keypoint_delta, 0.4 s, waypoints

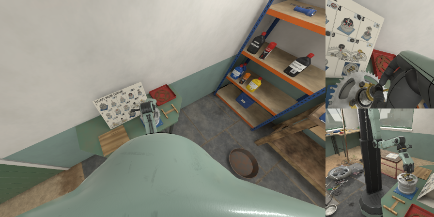R -104 790 476, -1 100 0, 7 0 100, 7, tips 23 38 128, 24 74 131, 8 54 76, -13 52 68. Base. Head -3 58. Camera 992, 0 85 53, 100 0 0

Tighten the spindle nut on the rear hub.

R500502501490500509510500487t501508497i501491495m500500500r500500500 B500500501
